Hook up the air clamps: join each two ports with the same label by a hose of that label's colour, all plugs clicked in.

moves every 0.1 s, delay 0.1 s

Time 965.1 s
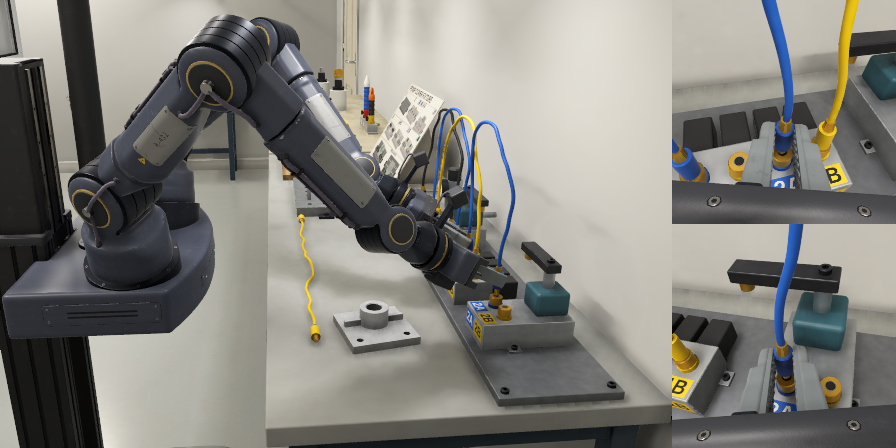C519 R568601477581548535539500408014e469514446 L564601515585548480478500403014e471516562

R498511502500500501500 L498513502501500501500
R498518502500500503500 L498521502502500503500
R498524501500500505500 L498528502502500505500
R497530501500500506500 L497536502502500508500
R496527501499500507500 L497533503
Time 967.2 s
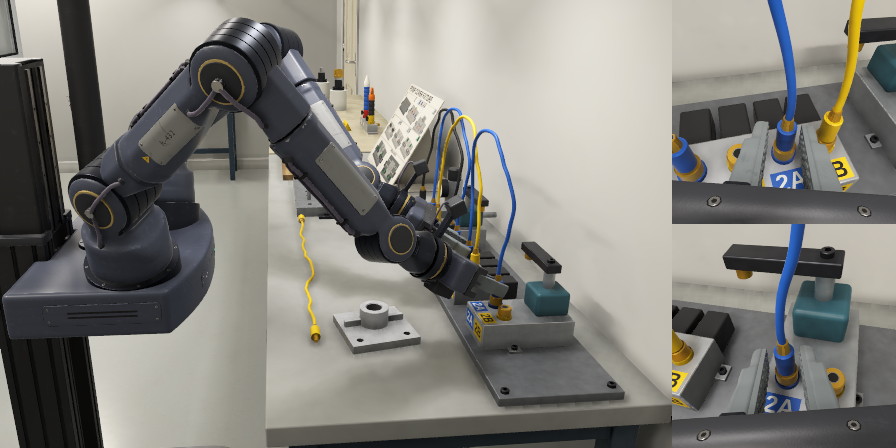C519 R568604477581548535539500408024e471515448 L564604516585548481478500402024e472518561

R498500500 L497500500
R491497498 L490497502
R482493494500500500505e488492493 L481493505500501500504
R472488492498498502500 L471489510501502502500
R466484494496496506513 L466486515502503505512
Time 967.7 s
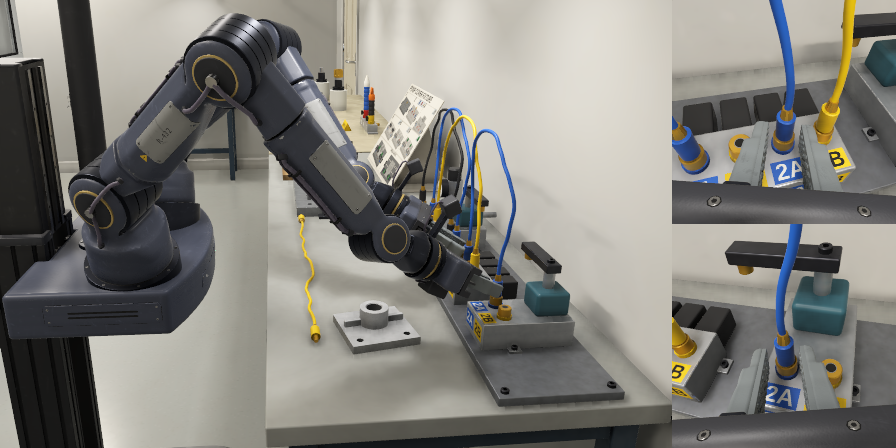C519 R563603475580549535539500408024e466511446 L558602517585549480477500403024e469513564

R468483499495494509500e473476504 L468484520503505509500
R473484503493493511513e479475517 L472484524504506513507
R477485505492493512500e485475527 L475486525505507514500
R479486505493493512500e488477530 L477487523505507513500
R478487505493493512505 L477487524505508513506
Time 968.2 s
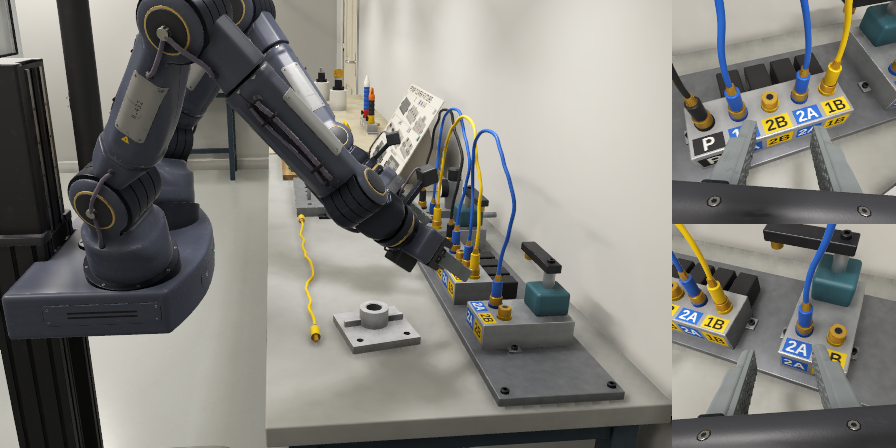C519 R548594475566566537550498414044e454497455 L543595528571566476467502406043e452497568

R476489505491492513500 L475486526505508514500
R475490505490492513504 L473487530506508514504
R475491505489491513500 L473489533508509514500
R475493506489490512500 L473493536509510514500
R476495506489490511500 L473496536509510514500
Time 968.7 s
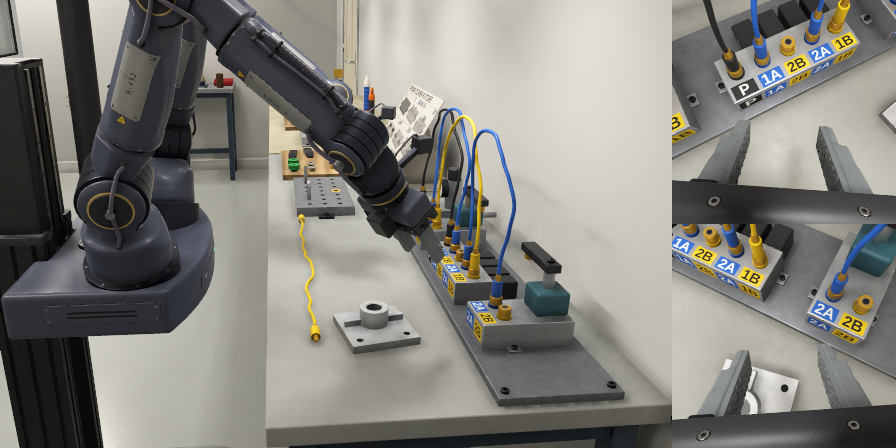C519 R536588478543584532564497423053e448490467 L530588544548584475451502413053e438492561

R476497506489490511500 L472497537509510514500
R476498506489490510500 L473498538509510513500e498497507
R476500506489489510503 L474500538510511512503e500498506
R476501505488489510500 L474501538510512511500e501498506
R477502505488489509500 L475502538510512511500
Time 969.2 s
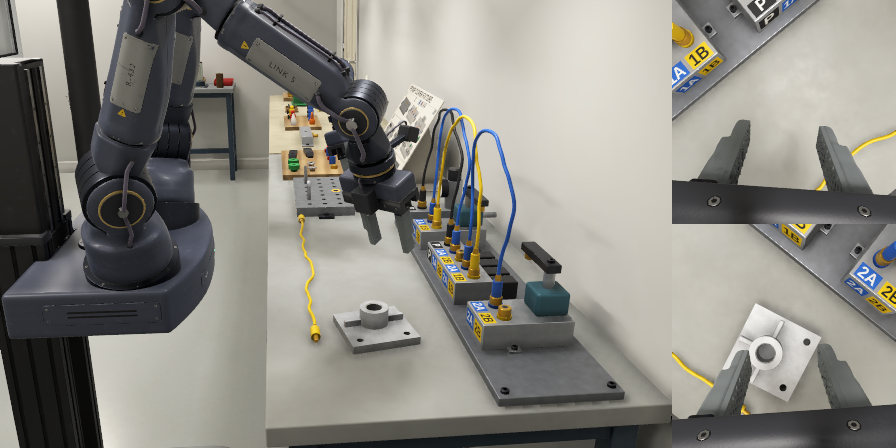C519 R523588481520596520578497437053e446488473 L516587563523596484435503424053e436489566

R477502505488489508500 L474503539511511511500
R478503505488489507500 L474504538511511510500
R478504504487488507500 L474505537511512509500
R478506504487488507500 L475506537512513509500e502501499
R479506504488488506500 L477506535512512508500e502502496
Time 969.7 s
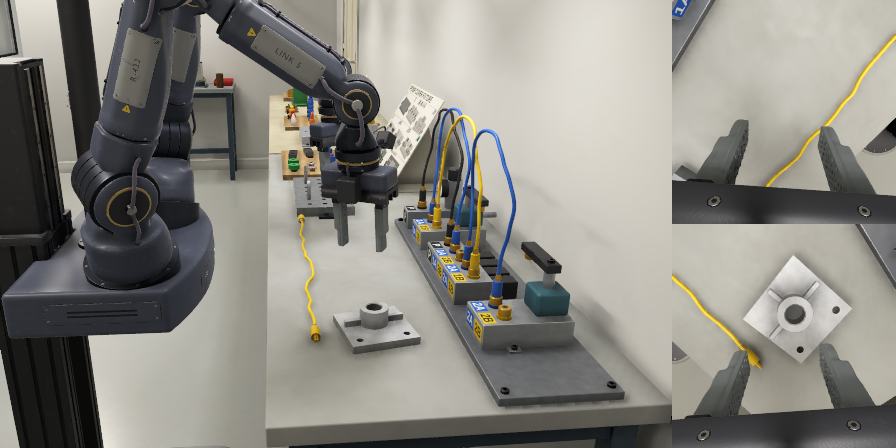C519 R512589483504600501589497454056e445487478 L504589582505600498420503439056e436489569

R479507503488488505500 L476507534512512508500e502502496
R480508502488488504500 L477508533512512506500e501502496
R481509503487487504500 L478509533512513506500e502502495
R482510503487487503500 L479509532512513506500e503503494
R482512502487487503500 L479511531512513505500e504504492
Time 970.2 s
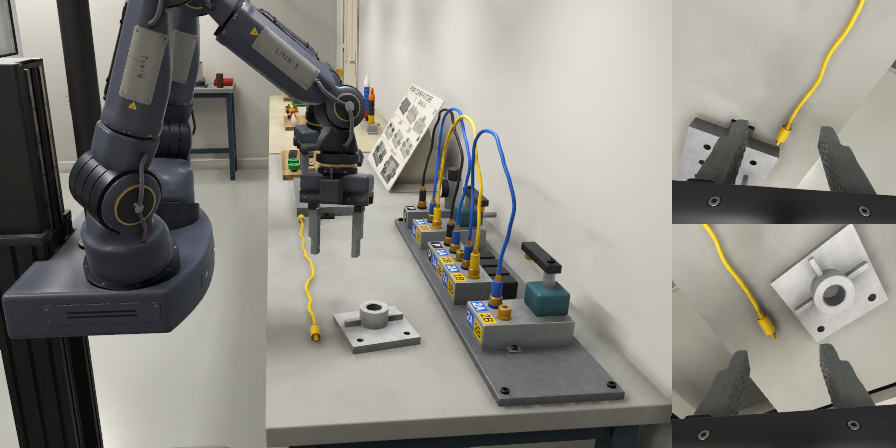C519 R501594485497597476598497479056e444486488 L491594602493597523407502463056e437489567

R483514502488487502500 L480513530512513505500e506506489
R485515502488488502500 L483515526512513504500
R489517501489489502500e506506532 L488518520511512503500
R493517500491491501500 L492518513509510503500
R496516499493493500500 L495517507507507502500
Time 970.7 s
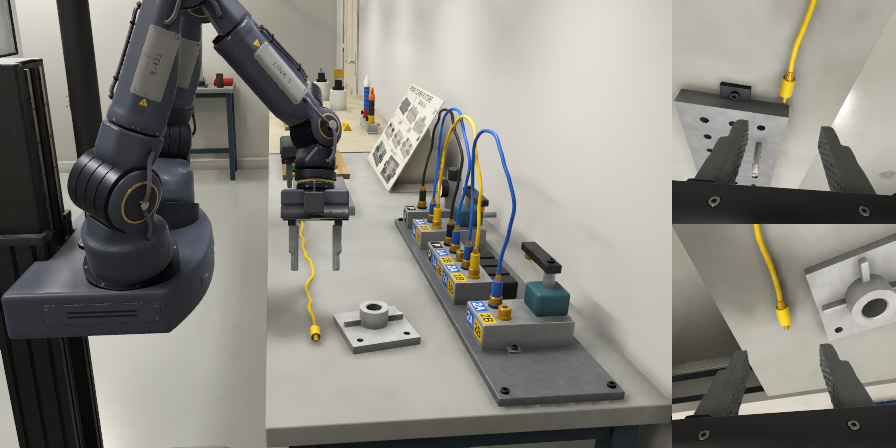C519 R494602485501590456600499500056e446488499 L483601615494590543401501484056e440493561

R498512499496495500500 L498512503504505501500
R499506500 L499506501
hold
hold
hold
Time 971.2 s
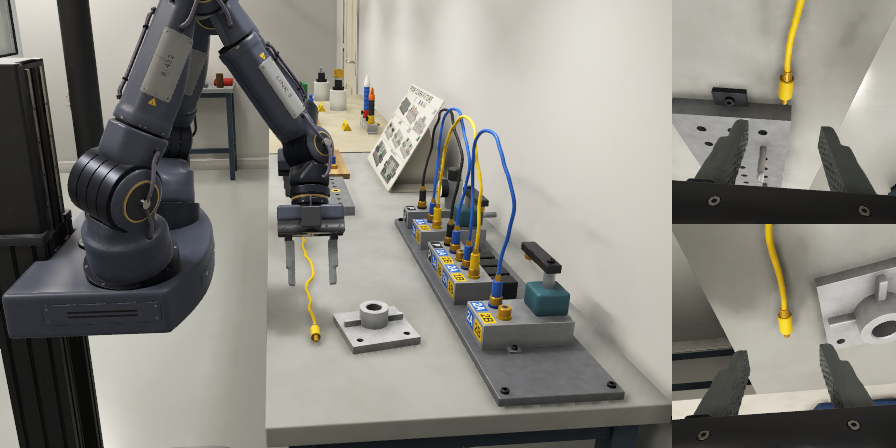C519 R493607485504587450600500508056e448491507 L482607618496587550400499492056e445497557

hold
hold
L500500499
hold
L499499499
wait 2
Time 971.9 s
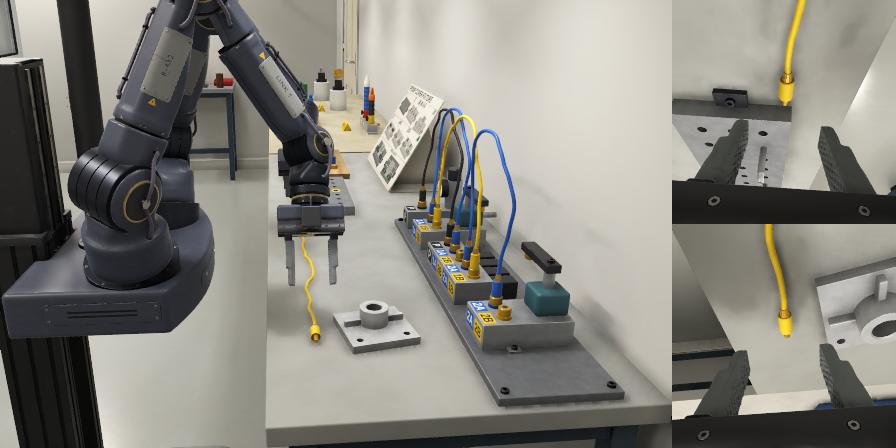C519 R493607485504587450600500508056e448491506 L482607617496587549400499492056e445497556

R500505494500500500489 L499506504500500499487
R501511487500499500473 L498514508500500499472
R502519482 L497522510500499500500
R502525481500499500471 L497527509
R501528487 L498528506
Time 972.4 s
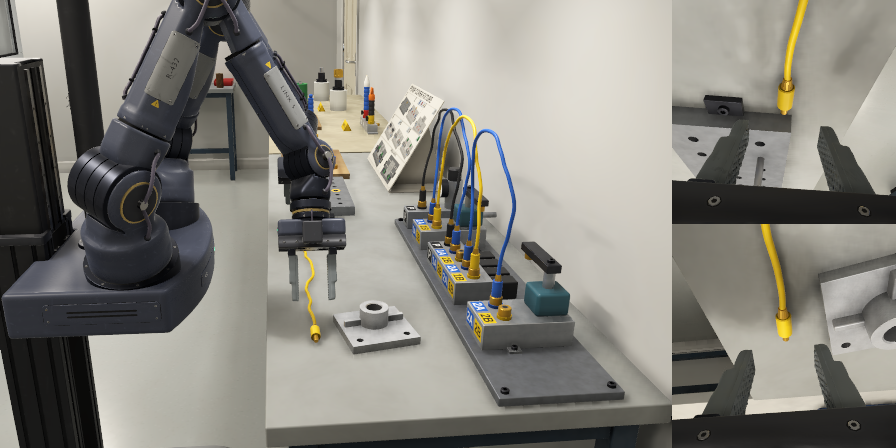C519 R494615478504587450600500509034e455495508 L482616621495587550400500491041e453502558

R500526494 L499524502
R499519499 L499516500
R499512500 L499510500
R499506500 L499505500
R499503500 L499503500
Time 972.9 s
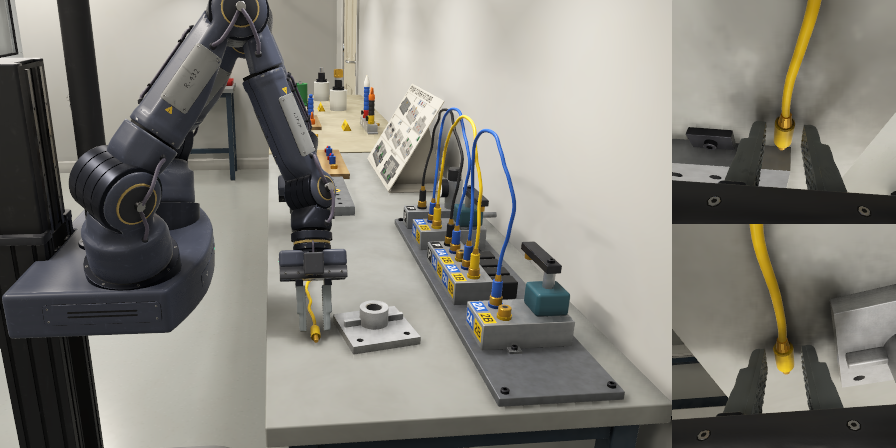C519 R495625477505587450600500509027e463501514 L482625622496587549400500491028e461508557

hold
hold
R499499500500500500472 L500499500500500500471
hold
hold
hold
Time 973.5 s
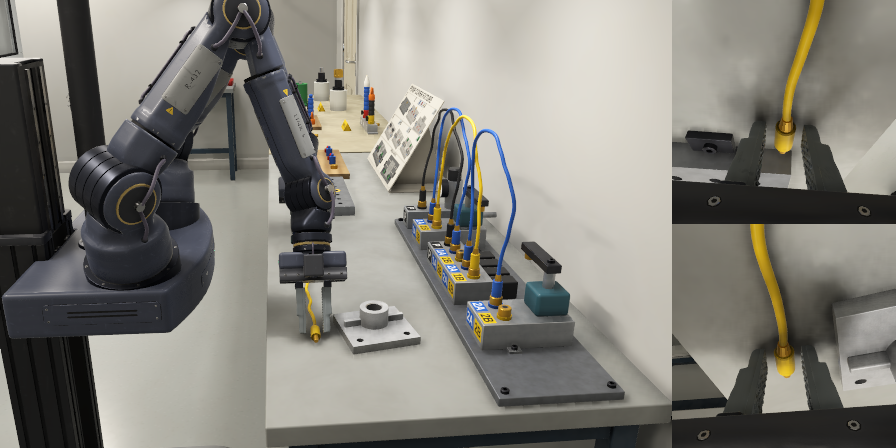C519 R494625477504587450600500509027e463502514 L482625622496587549400500491027e461508557

hold
hold
hold
hold
R499490501 L499490498
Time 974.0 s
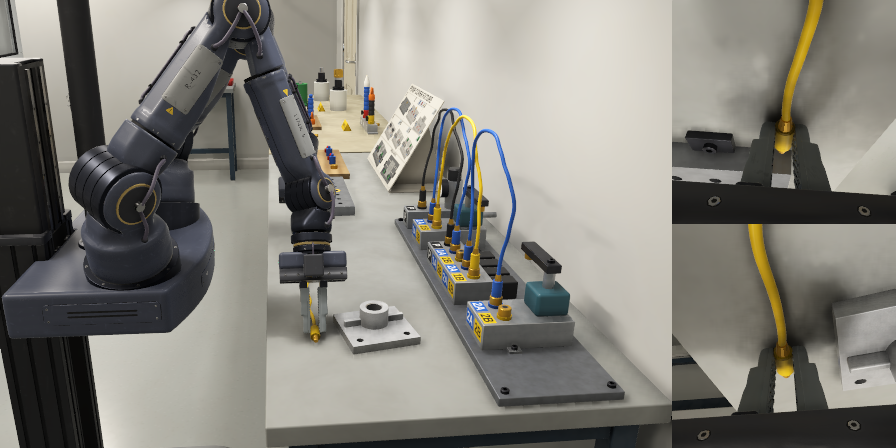C519 R495625477504587450600500509014e463502514 L482625622495587549400500491013e461508557

R500480503501501500500 L500479496499499500500
R501468503504503499500 L502468491496497499500e473476506
R504461503507506499500 L506461487493494498500e467471514
R507461501511509500500 L509461484490491497500e467471524
R510465499514511500500 L512465482487489497500e472476529
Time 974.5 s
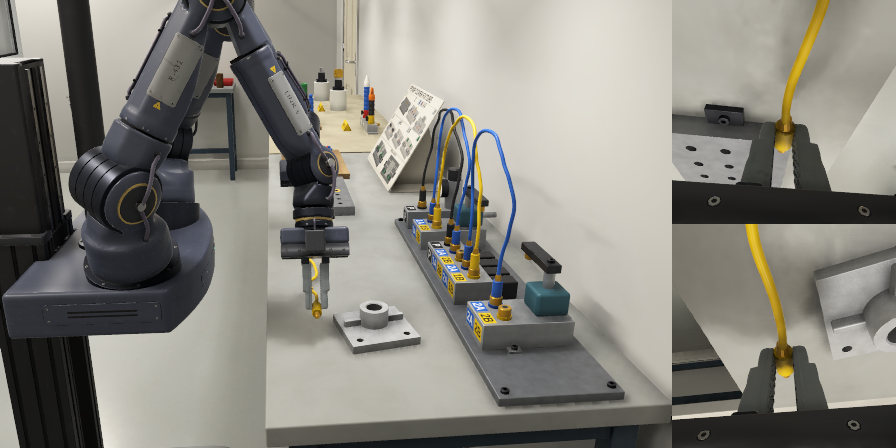C519 R496610478502590457600499503014e451490496 L484610617494590542401501485013e446495564

R511469498515511499500 L513469481486488496500e477482527
R512472498514511498500 L514471478485488495500e480486523
R513476497514512497500 L515476476486489494500
R514479496515512496500 L516479474486489494500
R514483494515511496500 L517482471486488493500
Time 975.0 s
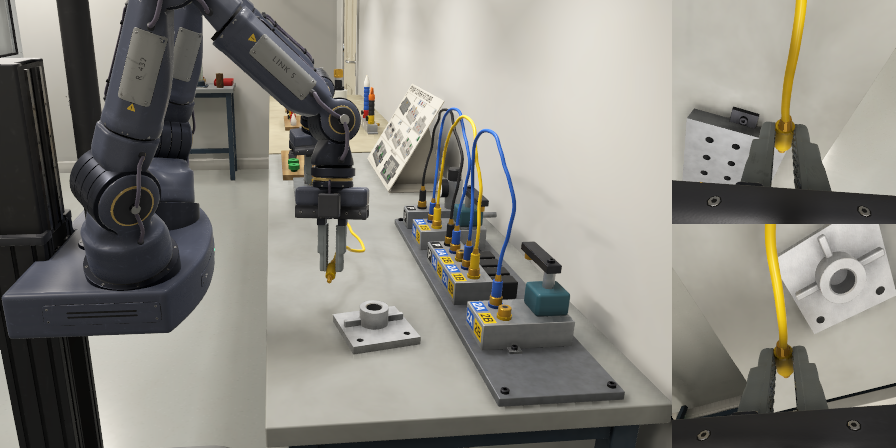C519 R503595477499599484598497481014e443487477 L492595605496599516407502463013e436487576

R514485493514511495500 L517485469486488492500
R515487493514512494500 L518487468487488491500
R515488494514511494500 L518489468487489491500e494497504
R516490493514511494500 L519490468488489491500
R517491492514512494500 L520491467488488491500
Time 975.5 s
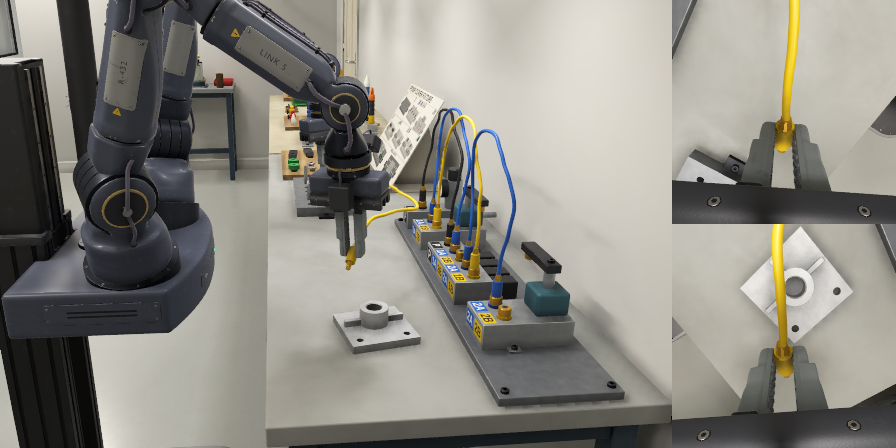C519 R512588473509599510591496460014e441487469 L501588588510599491418503443013e432485579

R517492492513511493500 L520493467488488490500
R518493493513511492500 L521493467488489489500
R518495493513512492500 L522494466488489489500
R519496493512512492500 L523496466489488489500
R521497493512512491500 L524499466490488488500e505502494
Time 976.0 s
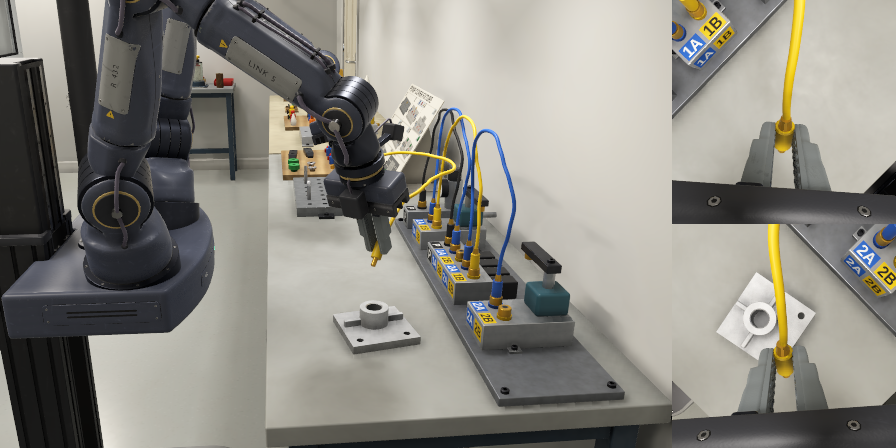C519 R521585469524593528581497442014e441488465 L512584571529593476431503427013e431485580

R522499494512511490500 L525500465490488487500e508503494
R523501495511511489500 L526502465491489487500e512505497
R523503495510511489500 L526503467492489487500e517506502
R519503496508510491500 L523503473494491489500e519506507
R515502498506508493500 L518503480495493491500e520507514
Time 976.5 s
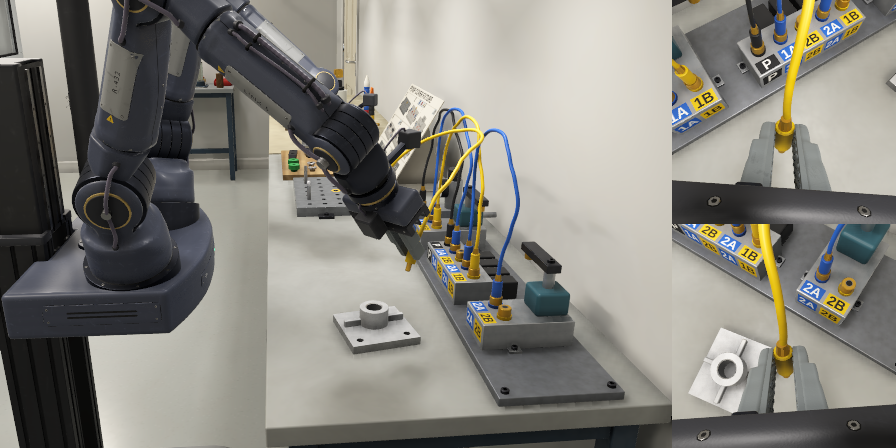C519 R533585466547579539566497425014e445491460 L526585552555578470450502414014e436487578

R513502499505506494500 L515503483496494492500
R516502499506506493500 L517504482496493492500e532515533
R522503498507508491500 L525503477495491490500
R528505498508510490500 L533503471494491488500
R536506500508511489500e523517492 L539505469494491488500
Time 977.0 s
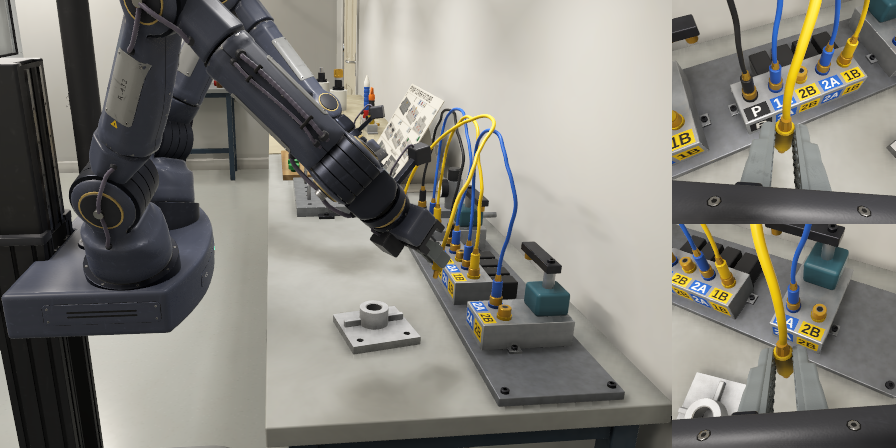C519 R543587464563567540555498416014e450495456 L537588540570566473463502407014e451494589

R541508503507511488500 L542507471496491488500
R540512507505508491500 L539512477497493490500
R535515509503505494500 L534515483498496493500
R525514510501503496500 L525515490
R516511508 L516513495500500499500
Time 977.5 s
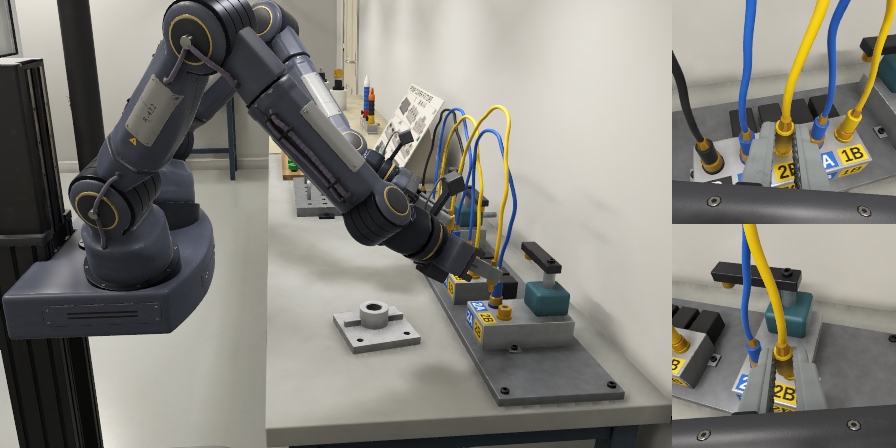C519 R564594465579551535541500409014e465506452 L559594527584550480478500403014e470510580

R507505505 L507507498
hold
hold
hold
hold
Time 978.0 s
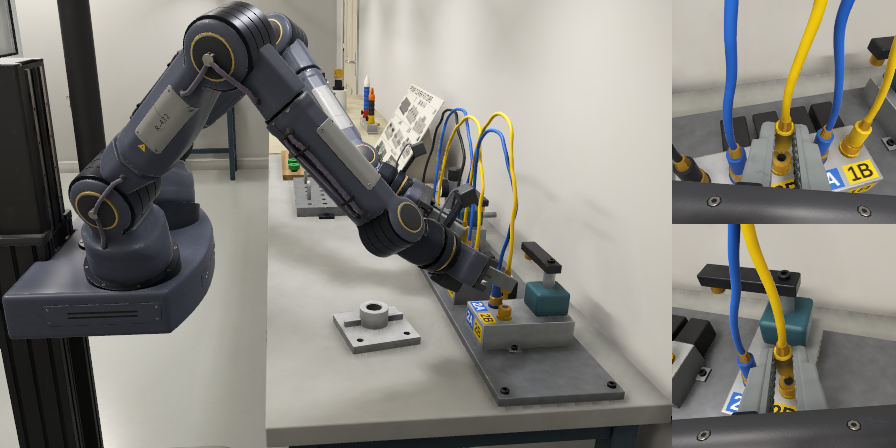C519 R569597467580550534539499408014e469510452 L563598525585549481478500403014e473515578

R499498501 L499499501
R499498502 L499499502
hold
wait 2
R499502500501500499500 L497502500500500499500
R499506498501500498500 L496504500500500498500
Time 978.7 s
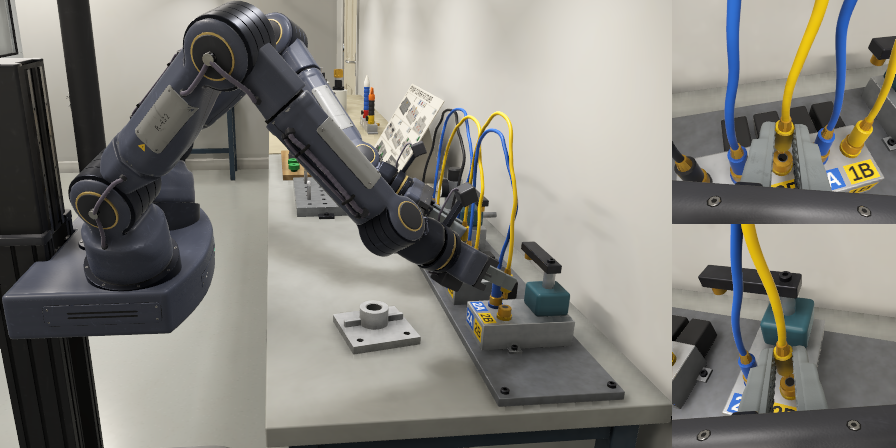C519 R569598467580549534539500408014e469510452 L563598525585549481478500403014e474515578

R499508499 L497506500
R499507500 L498506501
R499506501 L498506501
R499507501 L498507501
R499511501500500501500 L499513501500500501500
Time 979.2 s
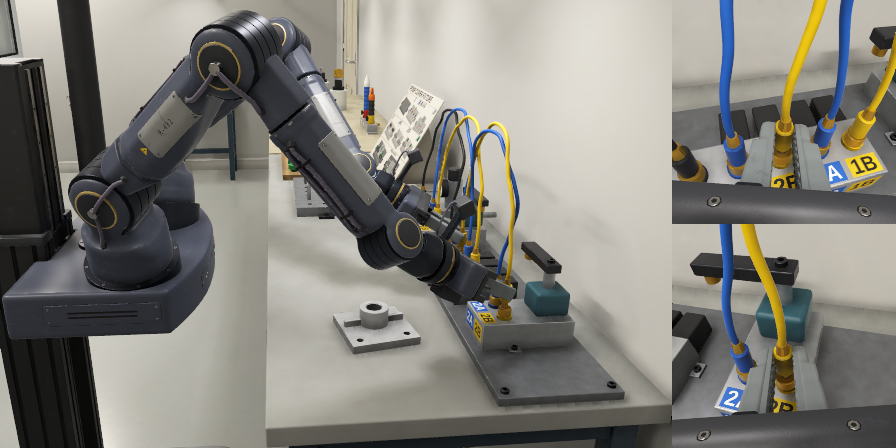C519 R569601467581548534539499408014e471512452 L563601525586548480478500403014e475517578

R498518501500500502500 L498520501500500503500
R498524502501500504500 L498527502501500505500
R497530502500500507500 L497535502502500507500
R497527502 L497532502502500508500
R496525501 L496529502502501508500
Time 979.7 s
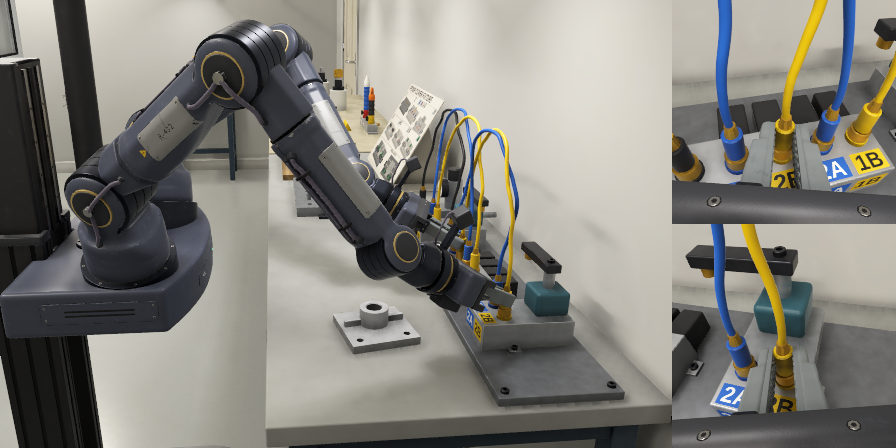C519 R569604467582546535539500408014e474516451 L563604525587546481478500402014e478521578

R497515501499500506500 L497516501502501506500
R498504501499500503500 L498503501501500504500
R498499501 L498498501500500503500
R498497501499500502500 L499495501500500501500
hold
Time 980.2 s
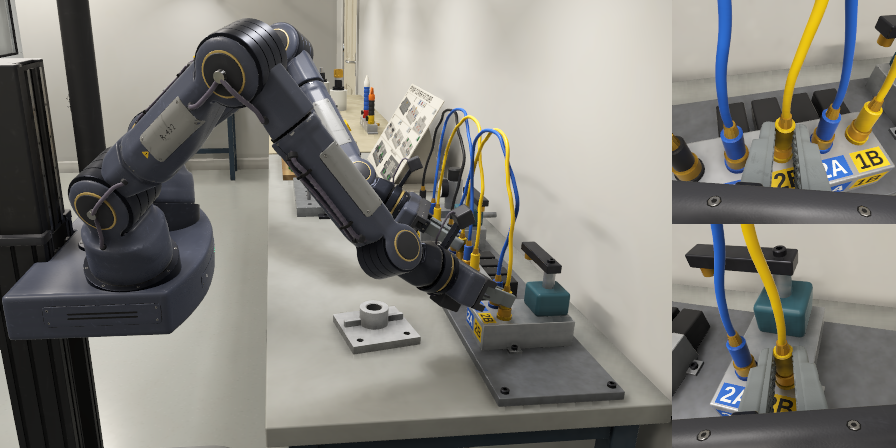C519 R569604467581547535539500408014e472514451 L563604525586548480478500402013e476519578

R498496501499500500500
hold
hold
R498498501 L499497501e503503504
R498499501500500500511 L499500501500500499511
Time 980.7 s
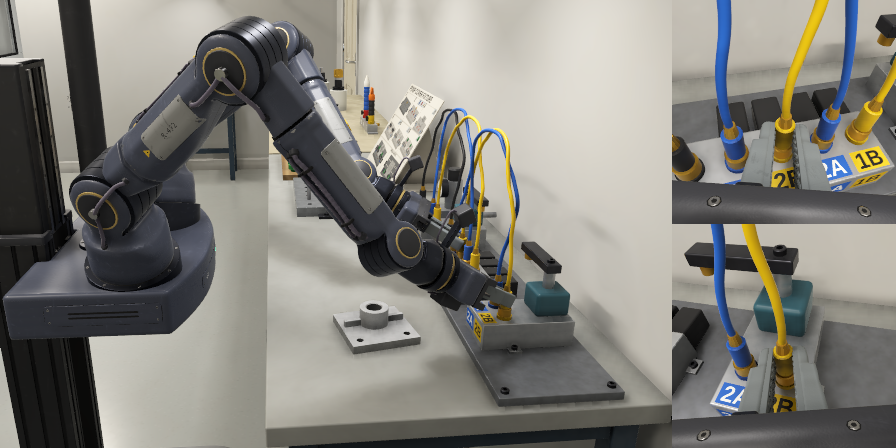C519 R569604467581548534539500408013e472514451 L563604525585549481478500402013e476519578

R498500501
hold
R498500501
R498500500 L496501501
R494498499 L489498502
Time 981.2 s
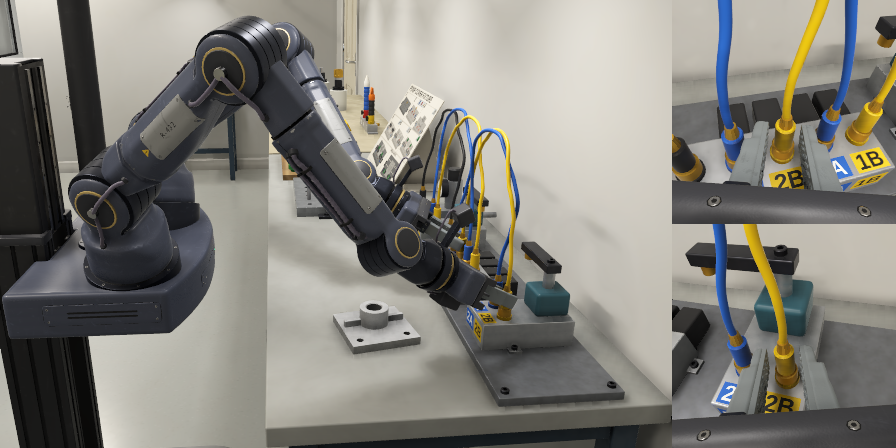C519 R569604467581548534539500408024e472514451 L562604525586548481478500402024e477519579

R488496496 L481494505500500500504
R481493494 L471490511500497501500
R476491494500499500508 L464487517500493502507
R470489499499497501500 L465487523499488503500
R465487504498495503517 L468488527499483504508
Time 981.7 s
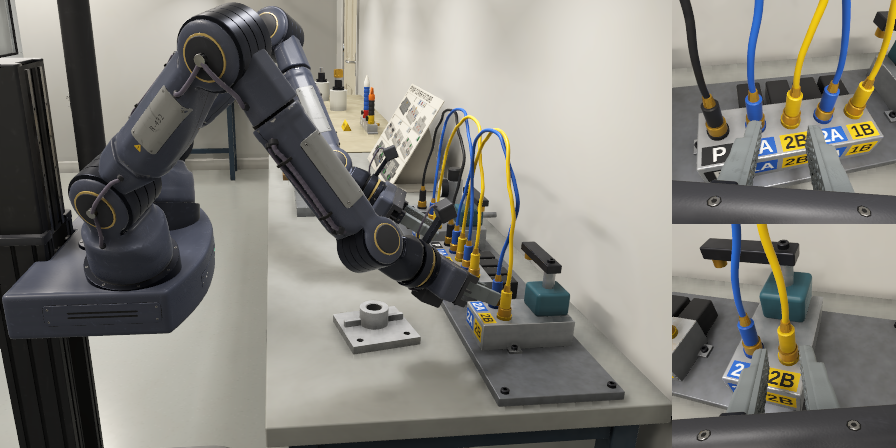C519 R558600464580549536541500409024e465508450 L548599532586550489488499401035e469509581

R464486510497494505500 L470489529500481505500
R464486515497493505517 L470489529500481505508
R465486518497492505500 L471489529500481505500
R467487517497493505506 L472489528500482505506
R471489514498494505500 L474490526499483505500e488489506
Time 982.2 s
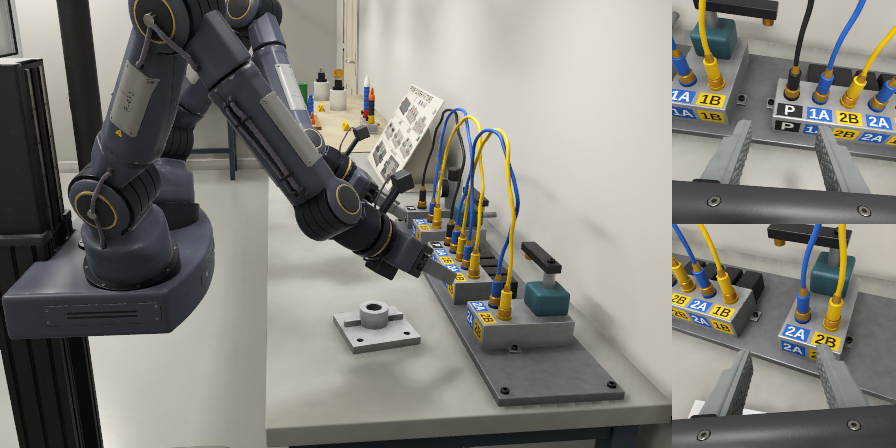C519 R541594471571556542551499414057e454499452 L534593545581557514518499402057e461501580

R476491512498495504500 L477491522499485504500e490492507
R482492509498496503500 L482493518500488503500
R487494506499497502500 L486496512500492503500
R493497504 L492497507500496502500
R497499502500499500503 L497499503500498500503
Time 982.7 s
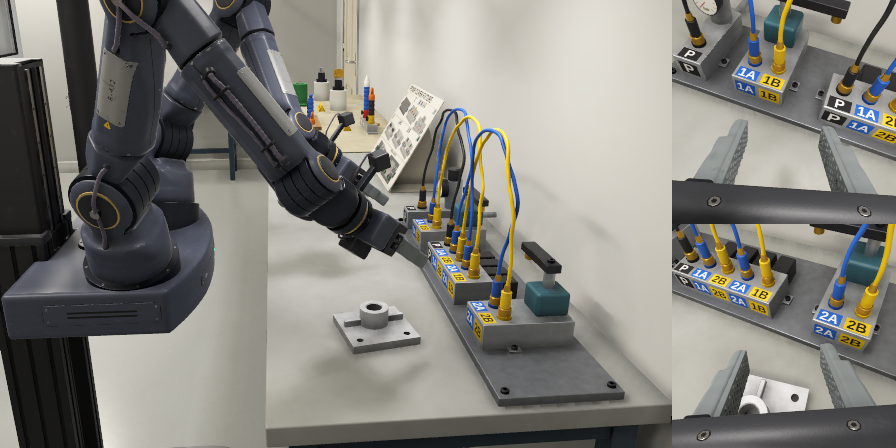C519 R531590476565562545557500418057e444493455 L524590555573562530539500408057e455497583

hold
hold
hold
hold
hold
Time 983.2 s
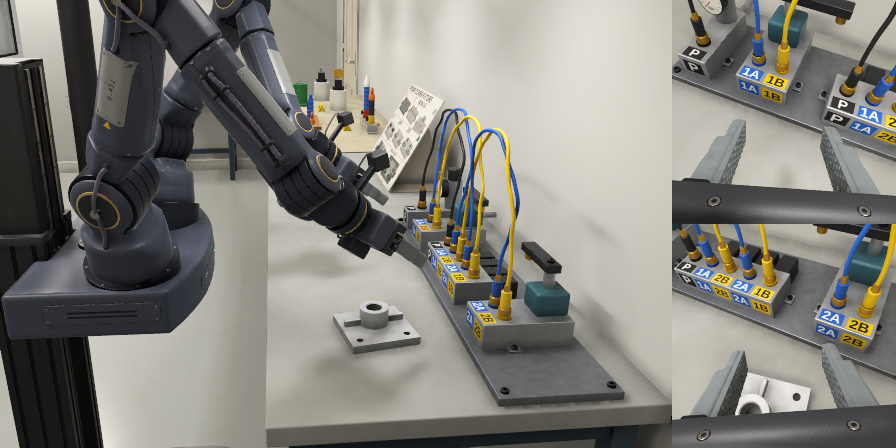C519 R531590476564561545558500418060e444493455 L524590555572562531540500408060e455497583

hold
hold
hold
hold
hold
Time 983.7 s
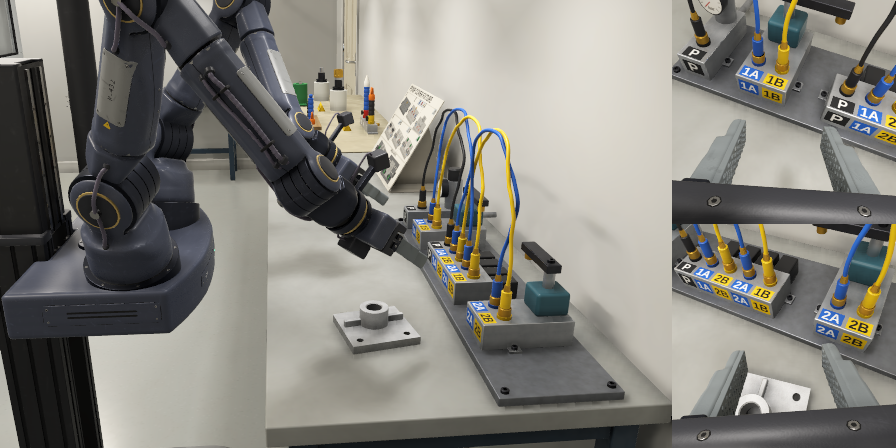C519 R531590476565561545558500418060e444493455 L524590555572562531540500408060e455497583

hold
hold
hold
hold
hold
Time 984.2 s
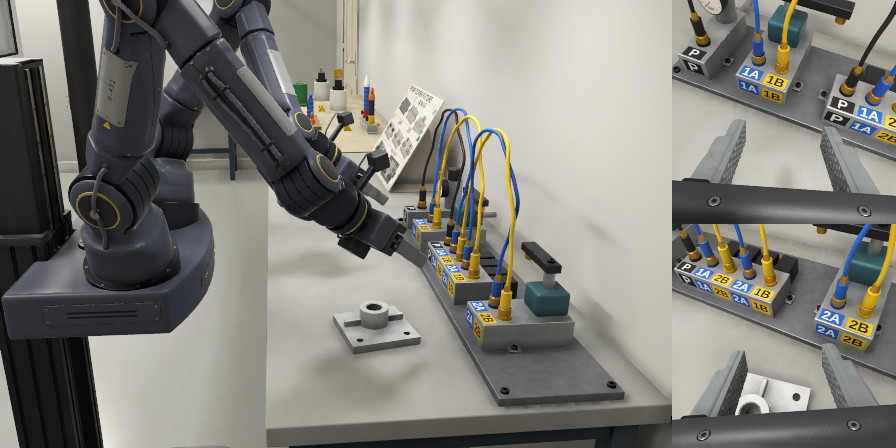C519 R531590476565561545558500418060e444493455 L524590555572562531540500408060e455497583

done
